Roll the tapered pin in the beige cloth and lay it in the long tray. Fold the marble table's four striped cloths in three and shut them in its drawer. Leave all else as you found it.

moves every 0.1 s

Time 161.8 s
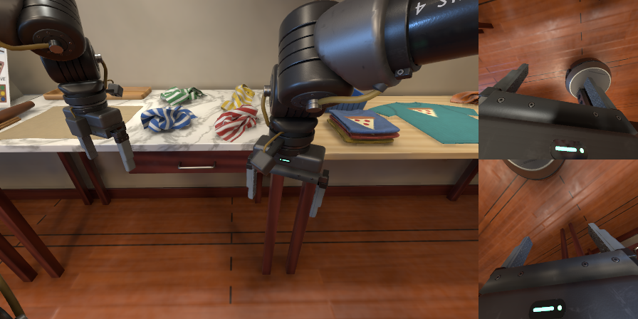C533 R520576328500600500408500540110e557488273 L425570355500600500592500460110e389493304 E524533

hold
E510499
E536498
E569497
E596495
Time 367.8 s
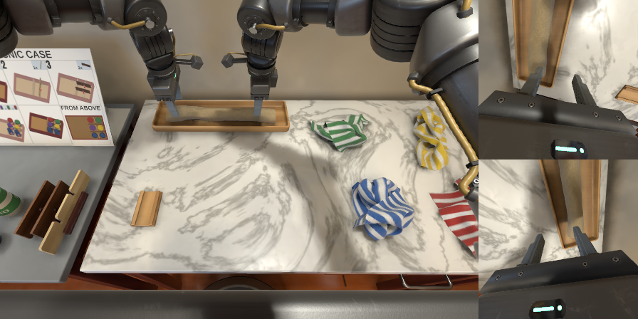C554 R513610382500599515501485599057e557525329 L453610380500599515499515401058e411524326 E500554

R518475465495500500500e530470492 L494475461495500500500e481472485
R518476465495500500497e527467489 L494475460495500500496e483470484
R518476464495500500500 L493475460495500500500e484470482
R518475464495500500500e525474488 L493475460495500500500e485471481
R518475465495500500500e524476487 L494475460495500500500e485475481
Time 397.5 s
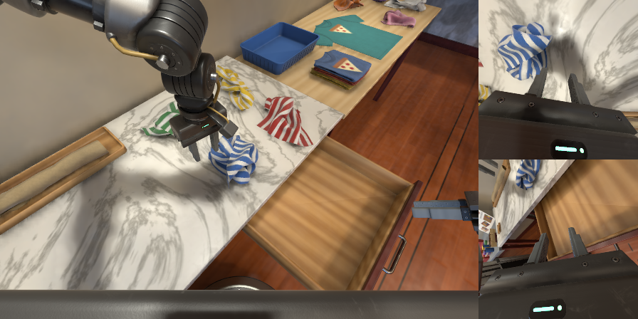C554 R595612300428564527566552555040e657528230 L479608333500600500418500442042e425509323 E500554

R484490516510486498500 L507508498500511500500
R484490516510486498500 L507508498500511500500e510501502
R484490517510486498500 L507508498500511500500
R485491517509486499500 L507507499501510499500
R484491516509486498500 L507508499500510499500
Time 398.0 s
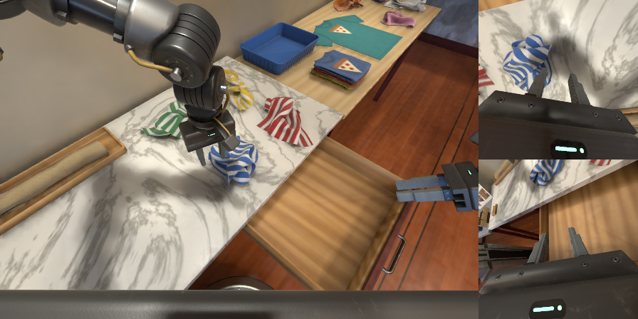C554 R587608308424562520552539576040e659540238 L483612332500600500409500458042e430511325 E500554

R484490516510486498500 L507508499500510500500
R484491516510486498500 L507507498500511500500
R484491516510485498500 L507507498500511500500
R484491516510486498500 L507508498500511500500
R484491516510486498500 L507508498500510500500
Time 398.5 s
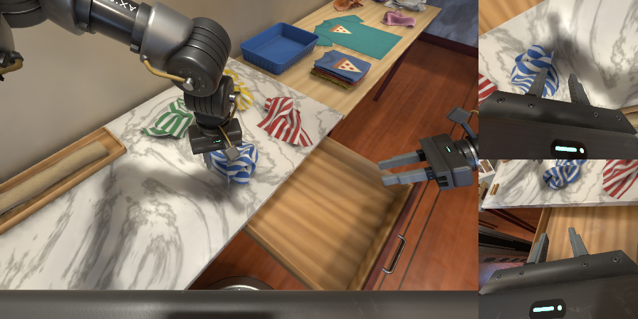C554 R579603316422562510530522593040e658556252 L487616331500600500403500477042e435514326 E500554

R484491516510486498500 L507508498500510500500
R485491516509486498500 L507507499500510500500
R486492514508487498500 L506506499500510500500
R488493512507489498500 L505506499500508500500
R491494509506492499500 L504505499500506500500
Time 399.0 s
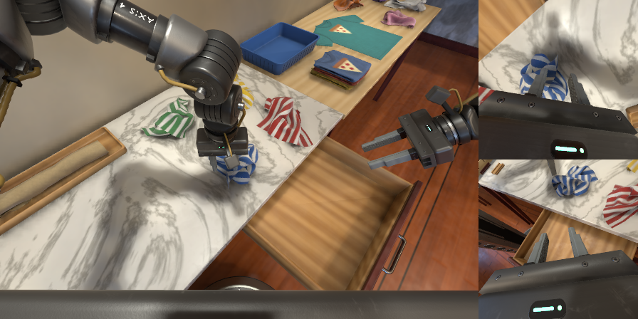C554 R571598325423564501505504600040e653566270 L490620330500600500400500496042e439516326 E500554

R494496506504495499500 L503503499500504500500
R496498503502497499500
hold
hold
hold
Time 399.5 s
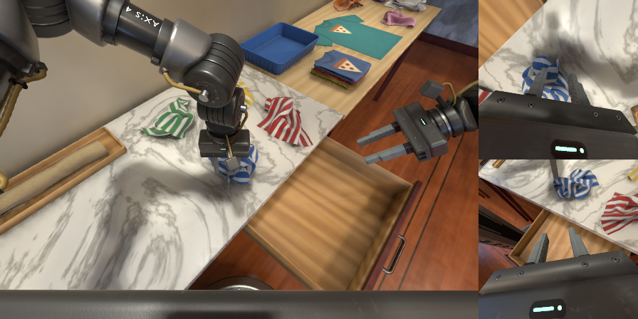C554 R569597327424565499500500600040e651567274 L491621330500600500400500500042e440517327 E500554

hold
hold
L499500500
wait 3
L500500497504501500500
L500501494507501499497
L500502490511500500500e511492496
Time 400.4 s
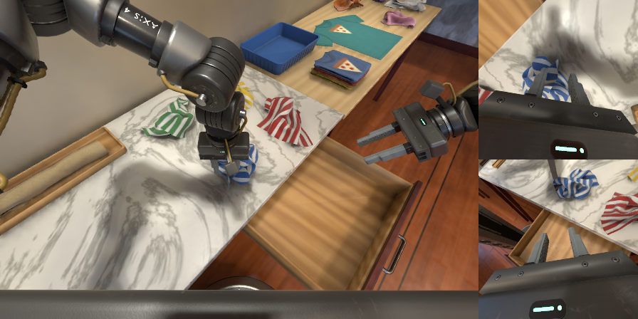C554 R569597327424565499500500600040e651567274 L491621329500600505400500501042e440516326 E500554

L500502489514500500500
L501502487516500500497
L501502486516500500496
L500503487516500500500
L500504489516500500500e541507493
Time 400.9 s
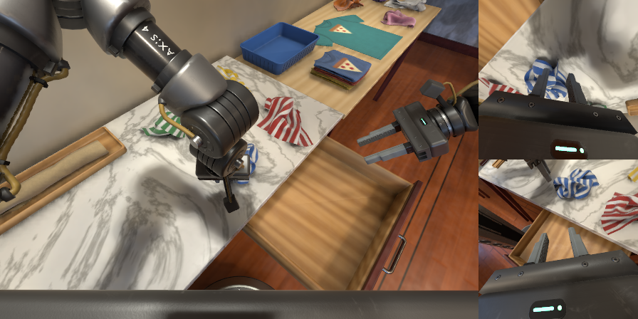C554 R569597327424565499500500600040e651567274 L491623323500595532400500500035e455513323 E500554

L500508493515500500500e539517496
L500512498513500500500e538521495
R500500500 L500516503512500500500
L500518505511500500500
L500518506510500500500e526533497
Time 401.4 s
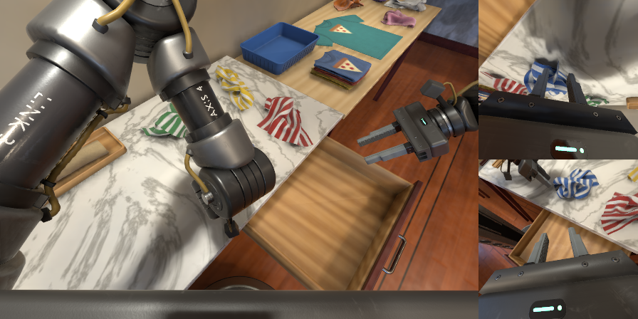C554 R569597326424565499500500600040e651567274 L491628322501586552400500500035e474524320 E500554

L499517507509500500500e513542503
L499513509507500500500e504533505
L499511509504500500500e502519502
L500509509503500500500
L500509508503500500500
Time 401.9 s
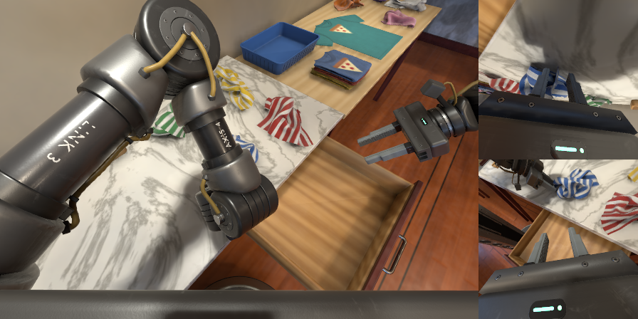C554 R569597326424565500500500600040e651566274 L491636326501579562400501500035e477538322 E500554

L500508509503500500500
L500507508502500500500
L499504505
hold
hold
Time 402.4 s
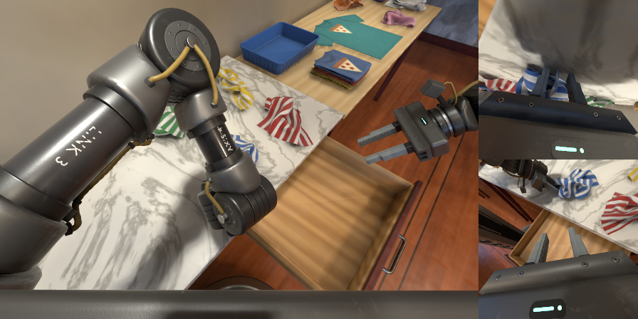C554 R569597326424565500500500600040e651566274 L491639330501577564400500500035e477541322 E500554

hold
L500500500501500500465
hold
hold
hold
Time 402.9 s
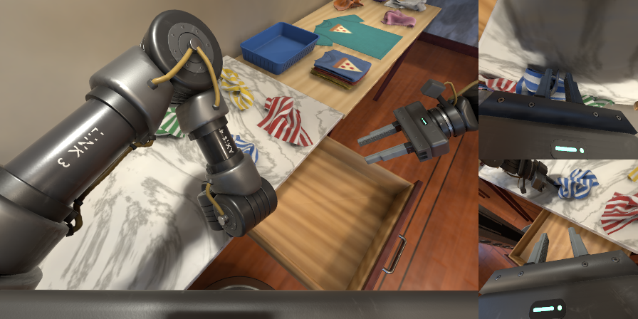C554 R569597327424565500500500600040e651566274 L491639330501576565400500500025e478541322 E500554

hold
hold
hold
hold
L497495501498500500500e494487502
L495489503496500500500e488475503
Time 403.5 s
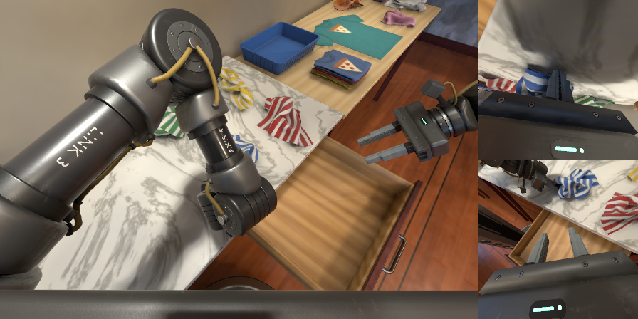C554 R569597327424565500500500600040e651566274 L491639330501576564400500500002e477539322 E500554

L492482504494500500500e475468507
L489477506493500500500e462467510
L486474507491500500500
L486473508491500500500
L487472508491500500500
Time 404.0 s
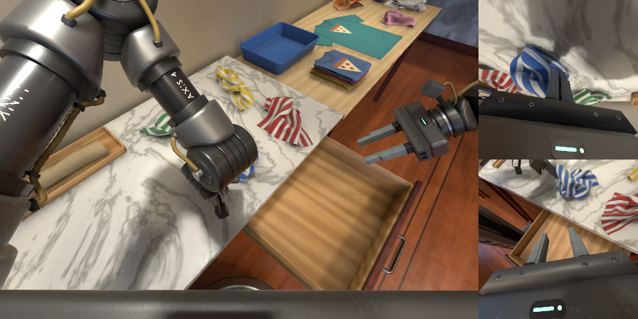C554 R569597326424565499500500600040e651567274 L485626333500584554400500500002e457523326 E500554

L487471507491500500500
L489471506491499500500
L491470506492499500500
L494466506494500500500
L496461507496500500500e475468485
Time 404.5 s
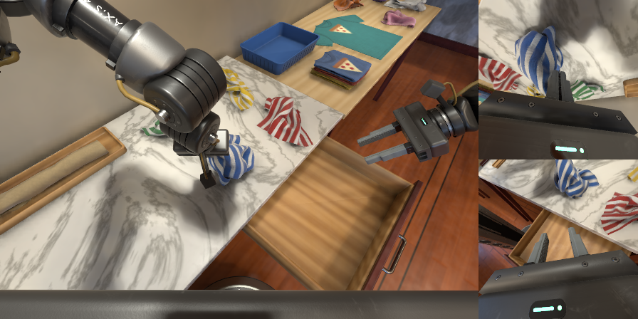C554 R569597326424565499500500600040e651567274 L480610336500591541400500500002e435509323 E500554

L498458506496500500500
L500456505496500500500
L500456505496500500500
L500457506496500500500
L500457506496500500500
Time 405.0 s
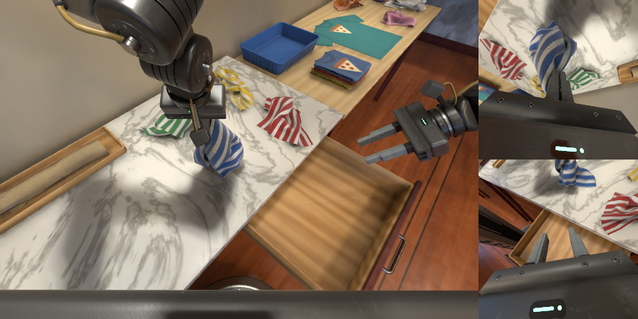C554 R569597327424565499500500600040e651567274 L480587339500594534400500500002e425494314 E500554

L500456506496500500500e492476480
L500456505496500501500
L500456505496500500500
L500457505496500500500
L499456506496499500500
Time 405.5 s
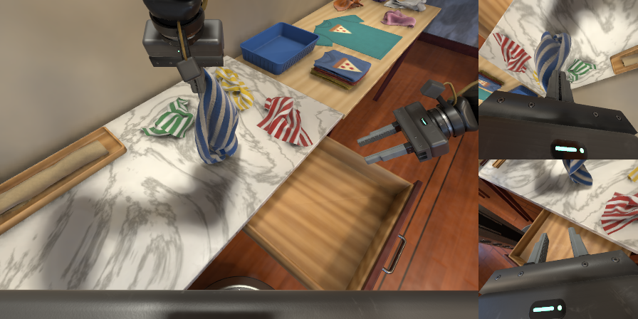C554 R569597327424565500500500600040e651567274 L480564342500596527400500500002e422483304 E500554

L500457506496500500500e508477477
L500457505497500500500e512475473
L500456505497500500500e515478476
L500458504497500500500
L500461505497500500500
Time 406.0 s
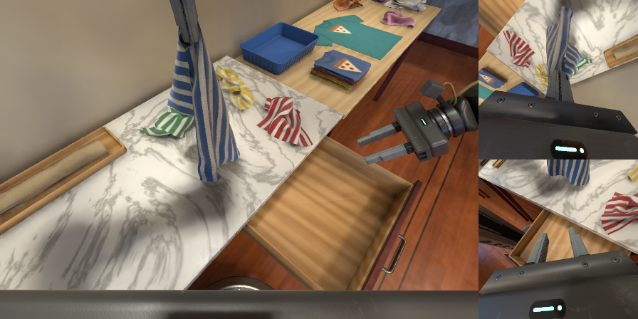C554 R569597327424565500500500600040e651567274 L480541345500598521400500500002e427472293 E500554

L500468505497500501500e522488483
L500476504497500501500e521489483
L500483502e515492487
L500490501
L499497500
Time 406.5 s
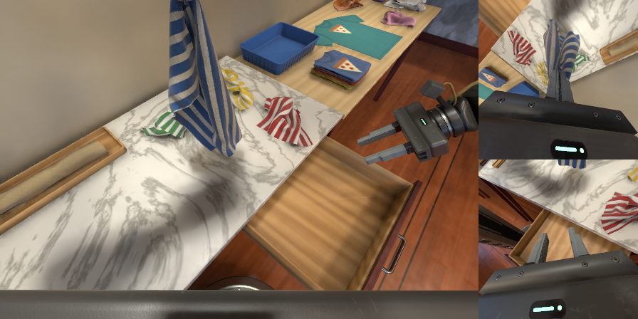C554 R569597327424565500500500600040e651567274 L480530347500599517400500500002e436467286 E500554

hold
hold
hold
hold
hold
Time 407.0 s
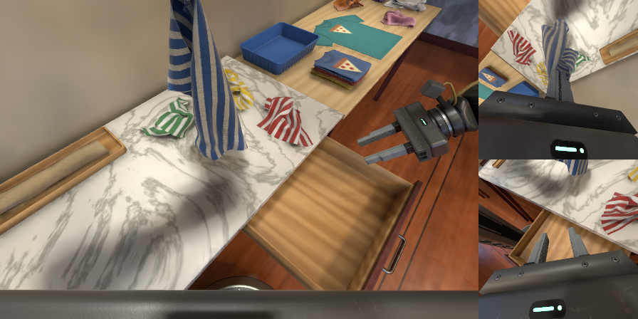C554 R569597327424565500500500600040e651567274 L480529347500599517400500500002e436467286 E500554

B500500505
B500500513
B500500525
R498500500 L498500500 B500500536
B500500546
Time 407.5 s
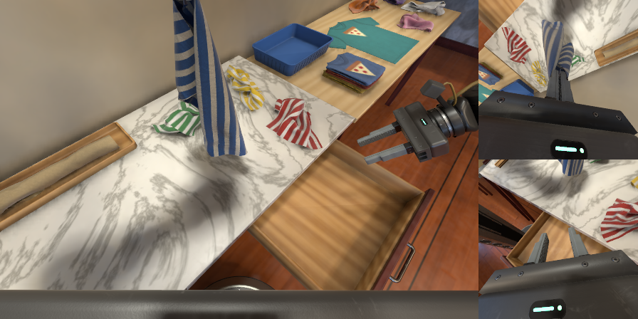C554 R569597327424564500500500600040e651567274 L480529347500599517400499500002e436467286 E500554

B500500554
L499500500500499500500 B500500563
R499500501 L499500500 B500500570
B500500575
L498500500 B500500578
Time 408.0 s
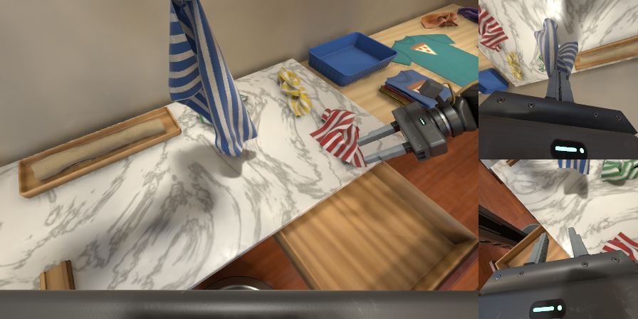C554 R568597327424564499500500600040e651567274 L479530347499599517400499499002e436467286 E500554

B500500580
R499499499 L499499499 B500500581
B500500579
B500500575
B500500572
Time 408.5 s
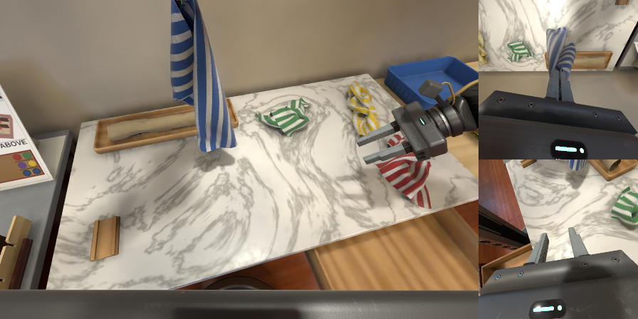C554 R568597327424565499500500600040e651567274 L479529347500599517400500499002e436467286 E500554

B500500566
B500500558
R501500499 L501500499 B500500549
B500500540
B500500530
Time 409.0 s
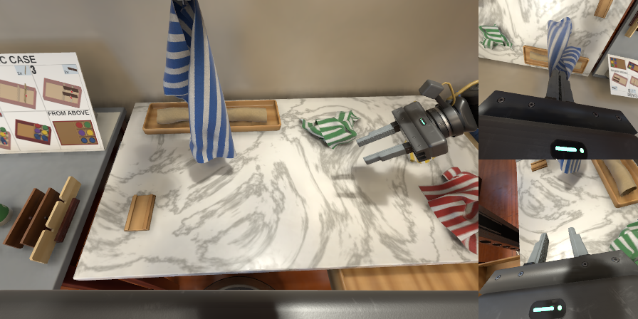C554 R569597327424565499500500600040e651567274 L479530347500599517400500499002e436467286 E500554

B500500519
R501500499 L501499500 B500500508
L502499500
L502499500500500500500
R501499500
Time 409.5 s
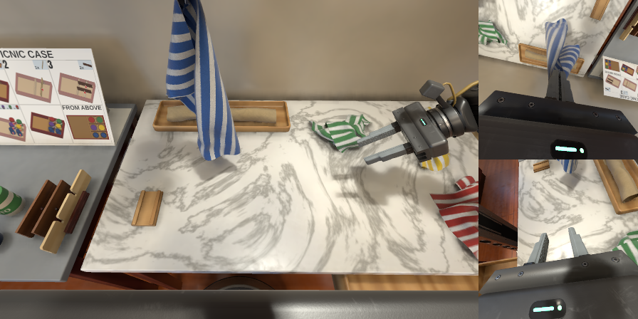C554 R569597326424565499500500600040e651567274 L480529347500599517400500500002e437467286 E500554

hold
hold
hold
L500500499
hold
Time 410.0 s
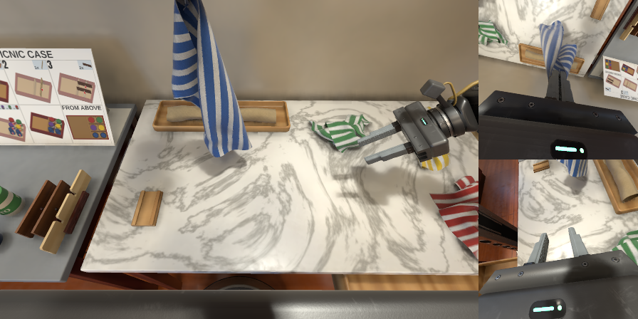C554 R569597327424565500500500600040e651567274 L480529347500599517400500500002e436467286 E500554

hold
hold
hold
hold
hold
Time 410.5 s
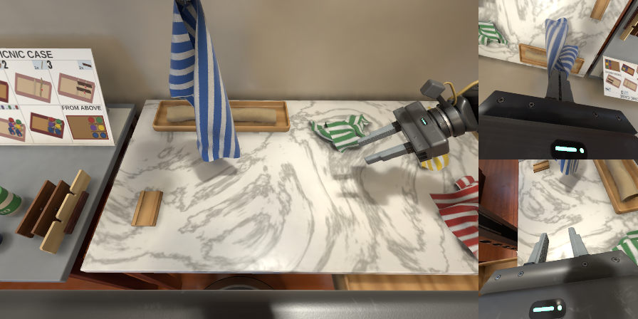C554 R569597327424565500500500600040e651567274 L480529347500599517400500500002e436467286 E500554

hold
hold
hold
hold
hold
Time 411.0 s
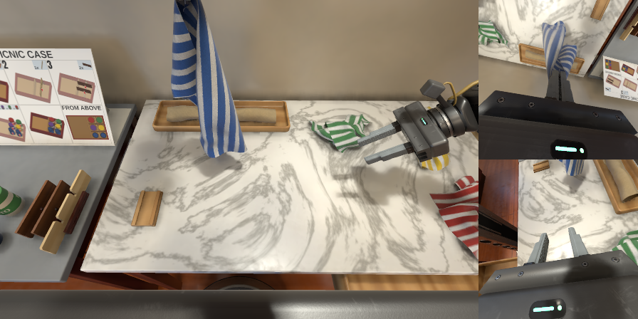C554 R569597327424565500500500600040e651567274 L480529347500599517400500500002e436467286 E500554

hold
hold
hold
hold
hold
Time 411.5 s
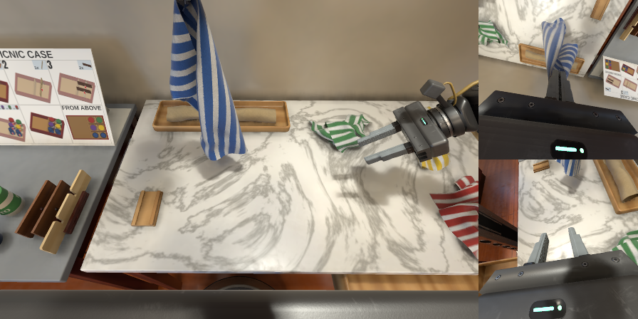C554 R569597327424565500500500600040e651567274 L480529347500599517400500500002e436467286 E500554

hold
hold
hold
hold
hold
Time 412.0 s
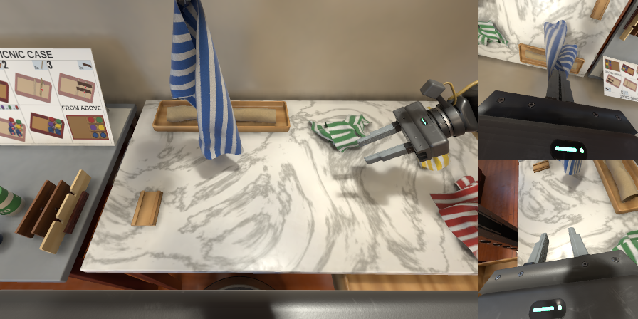C554 R569597327424565500500500600040e651567274 L480529347500599517400500500002e436467286 E500554

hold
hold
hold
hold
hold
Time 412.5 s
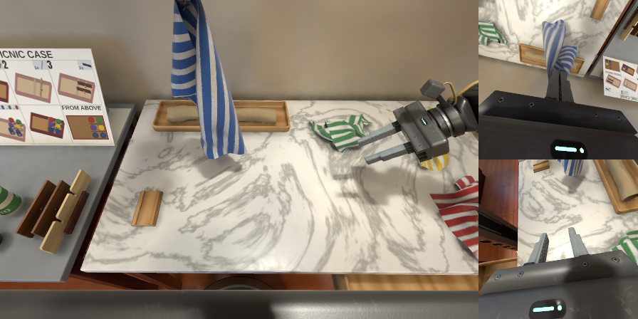C554 R569597327424565500500500600040e651567274 L480529347500599517400500500002e436467286 E500554

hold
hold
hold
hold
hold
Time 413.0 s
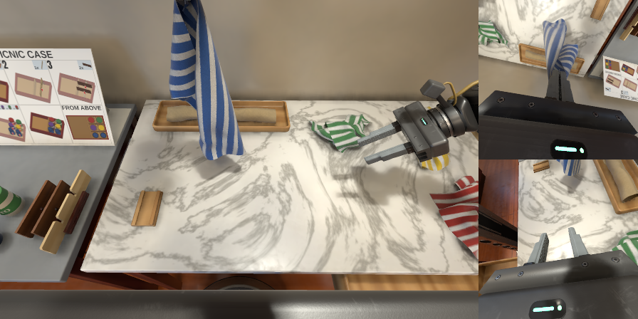C554 R569597327424565500500500600040e651567274 L480529347500599517400500500002e436467286 E500554

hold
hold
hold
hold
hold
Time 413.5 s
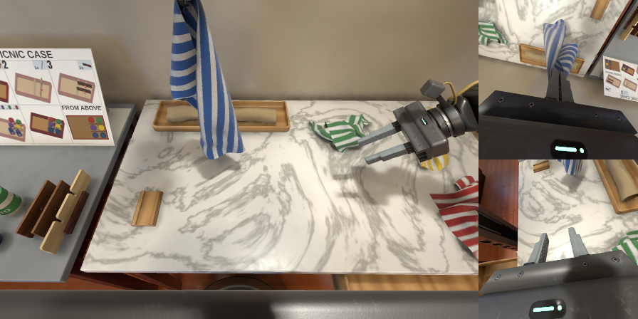C554 R569597327424565500500500600040e651567274 L480529347500599517400500500002e436467286 E500554

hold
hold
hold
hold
R499499500500500501500 L500500499499498499500
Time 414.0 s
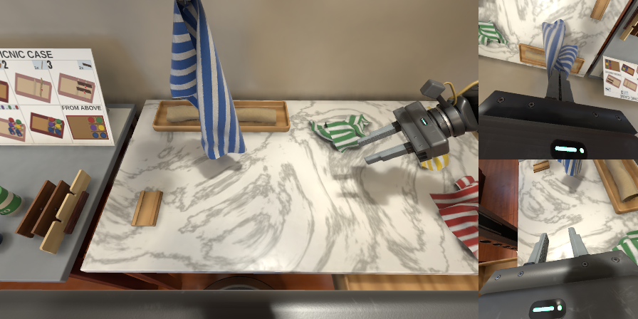C554 R569597327424565500500500600040e651567274 L480529347500599517400500500002e436467286 E500554

R497498501e501496499 L500500498497497497500
R495497501500500502500e501496500 L500500498495495495500
R493496501500500503500e501496500 L499500497493493493500
R492496502500500504500 L499500496491491491500
R491494503500500505500 L499500495490491490500
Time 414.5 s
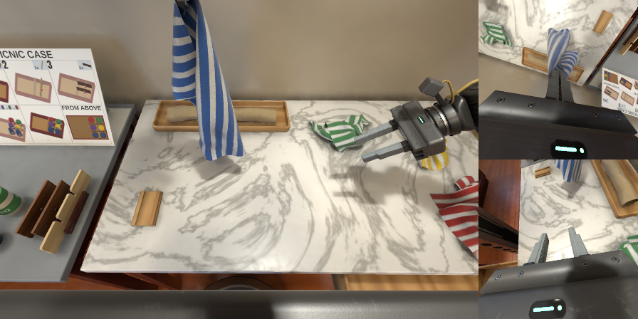C554 R566595327421561499499500600040e651565274 L480529345508599507401509489002e432469289 E500554

R490494502500500505500 L500501495490490490500
R490494502500500505500 L500500496490490490500e481507507
R490494502500500505500 L500500496490490490500e480508507
R491494502500500505500 L500499495490489489500e476511511
R491494502500500505500 L500499495490489489500
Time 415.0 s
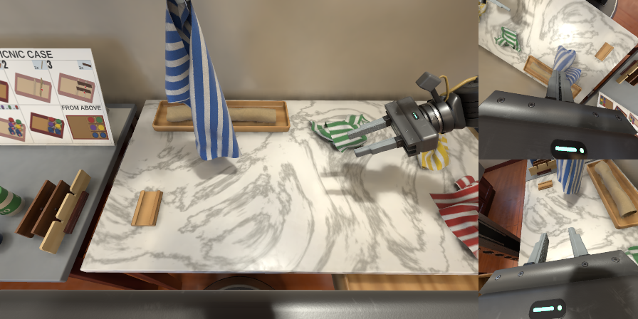C554 R561592328416554499499500600040e650567275 L480529343527596493408523468002e422474294 E500554

R490494503500500505500 L500499496489490489500
R490494503500500505500 L500499497489490490500
R491494503500500505500 L501499497490490490500
R491494502500500505500 L501499496490490490500
R491494502500500504500 L501499496490490489500
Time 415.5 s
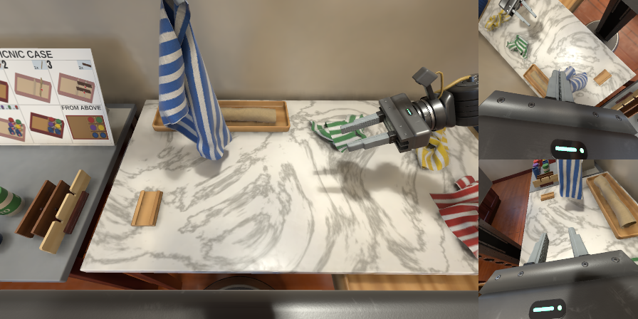C554 R557589330412547499499500600040e649570276 L480529341544588483420531449002e408484301 E500554

R490494502500500504500 L500498496490490489500
R490494502500500505500 L500498497490490489500
R491495502500500505500 L500498497490490490500
R491494503500500505500 L501498497489490490500
R491494503500500505500 L501497497489489489500
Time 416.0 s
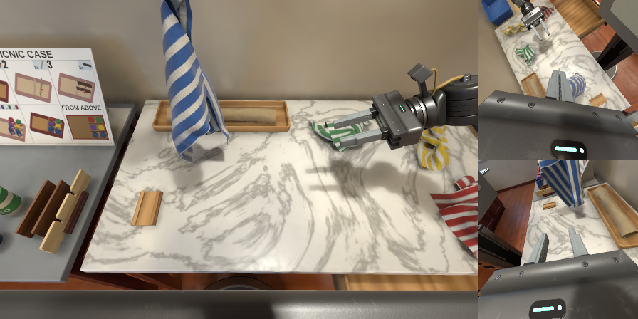C554 R551586331408539499499501600040e648573278 L481528339565573478439532427002e393499307 E500554

R491494502500500505500 L500498498490490489500
R491494502500501505500 L499498498490490489500
R491494502501500505500 L499497498490490490500
R491494502501500505500 L500497498490490490500
R491494502500500505500 L500497498490490489500
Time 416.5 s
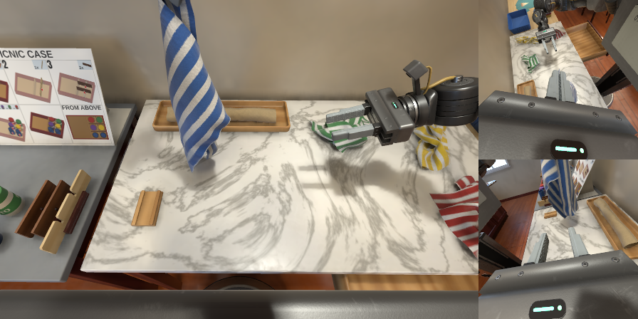C554 R547583332405530499499500600040e646576279 L481527338581555480460527412002e381517309 E500554

R491494502500500505500 L499498498489490489500
R490494503500500505500 L499498499489490489500
R491494503500500505500 L499497499490490490500
R492494502500500505500 L499497499490490490500
R492494502500500505500 L499497498490490489500
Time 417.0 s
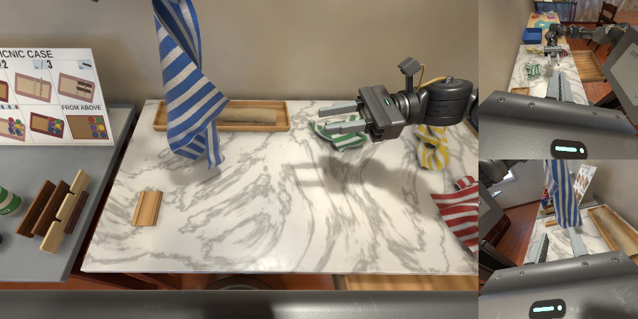C554 R542580334402522499499500600040e644580280 L481526337593535488482515403002e373534307 E500554

R491494502500500504500 L499497499490490489500
R491495502500500504500 L498498500491491491500
R493495502500500504500 L499498500492492492500
R495496501 L500499499494494494500
R497497501500501502500 L500499499496496496500
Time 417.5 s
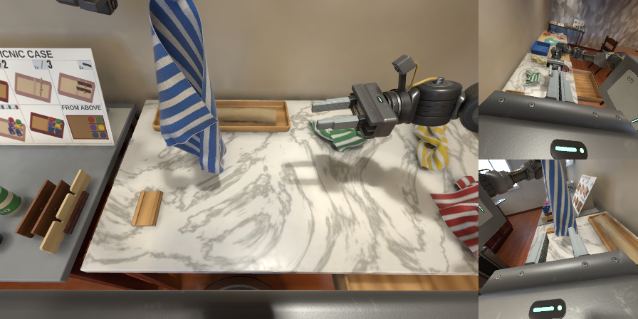C554 R538577335401515499499500600040e642583282 L480524337598519499498502400002e367545304 E500554

L500499500498498498500
hold
L500500500
hold
hold
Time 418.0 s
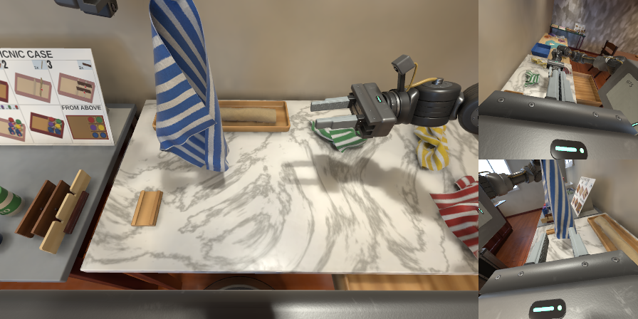C554 R537577335401514500500500600040e641584282 L480524337598518500500500400002e367546303 E500554

hold
hold
hold
hold
hold
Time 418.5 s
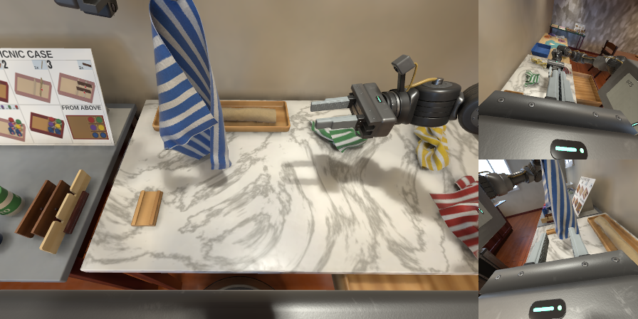C554 R537577335401514500500500600040e641584282 L480524337598518500500500400002e367546303 E500554

hold
hold
hold
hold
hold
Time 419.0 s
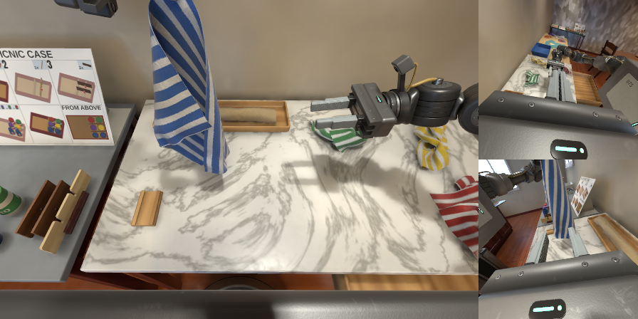C554 R538577335401514500500500600040e641584282 L480524337598518500500500400002e367546303 E500554

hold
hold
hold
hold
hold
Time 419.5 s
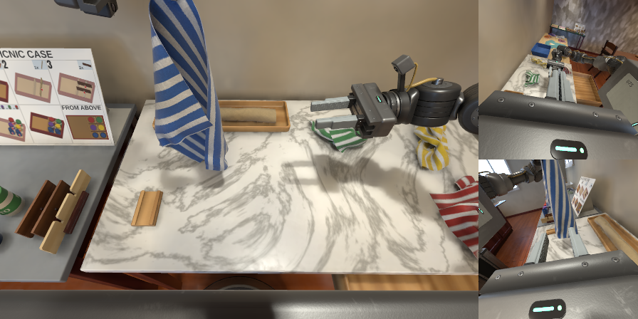C554 R538577335401514500500500600040e641584282 L480524337598518500500500400002e367546303 E500554

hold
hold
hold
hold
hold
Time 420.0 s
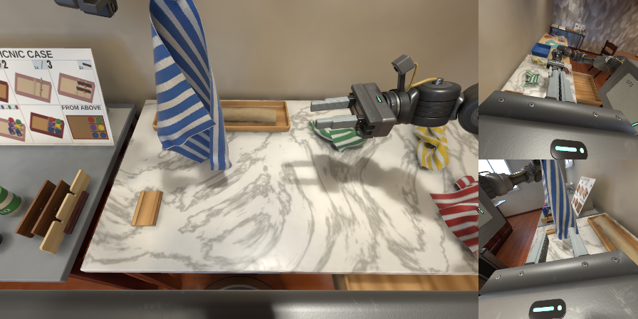C554 R538577335401514500500500600040e641584282 L480524337598518500500500400002e367546304 E500554

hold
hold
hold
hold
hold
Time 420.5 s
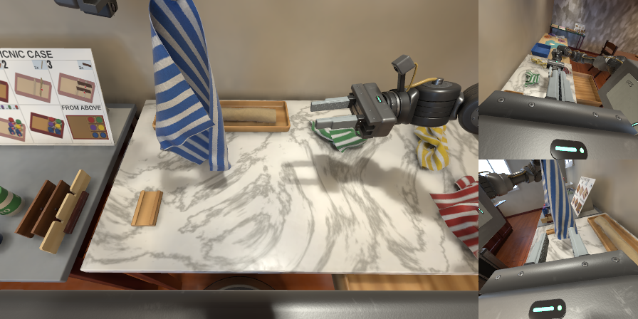C554 R538577335401514500500500600040e641584282 L480524337598518500500500400002e367546303 E500554

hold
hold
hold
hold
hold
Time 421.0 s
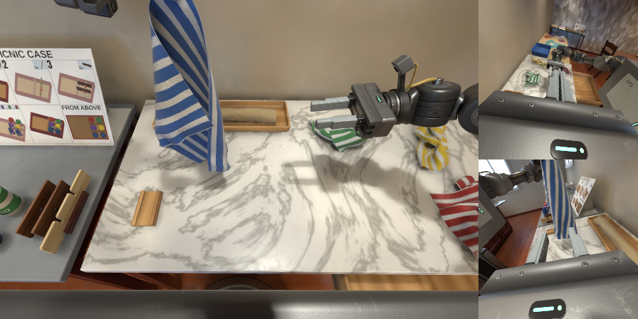C554 R538577335401514500500500600040e641584282 L480524337598518500500500400002e367546303 E500554

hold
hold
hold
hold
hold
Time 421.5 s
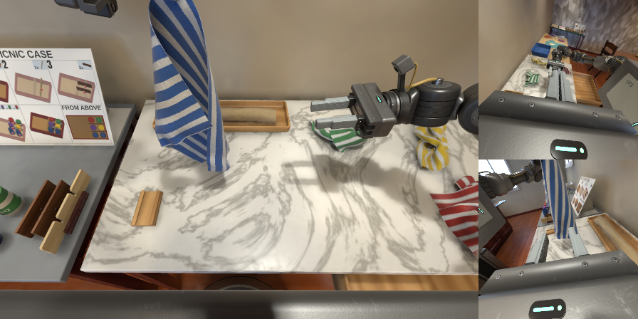C554 R538577335401514500500500600040e641584282 L480524337598518500500500400002e367546303 E500554

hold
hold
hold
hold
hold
